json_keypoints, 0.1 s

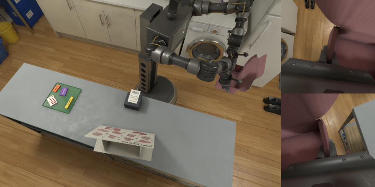R 631 -66 133, 43 7 -90, 15 -99 0, 9. L 598 152 133, 42 7 -90, 16 -99 0, 9. Base. Camera 460 -946 1261, -28 38 -88, 83 56 -2
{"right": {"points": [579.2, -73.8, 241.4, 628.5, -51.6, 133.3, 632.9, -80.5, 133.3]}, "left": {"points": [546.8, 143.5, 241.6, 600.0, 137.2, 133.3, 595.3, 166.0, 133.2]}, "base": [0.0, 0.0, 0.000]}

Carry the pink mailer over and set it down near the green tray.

{"right": {"points": [577.6, -74.4, 242.4, 627.4, -53.1, 134.5, 631.4, -79.3, 134.4]}, "left": {"points": [546.0, 141.6, 242.5, 599.1, 137.0, 134.1, 594.6, 163.5, 134.1]}, "base": [-54.5, 0.8, -0.032]}
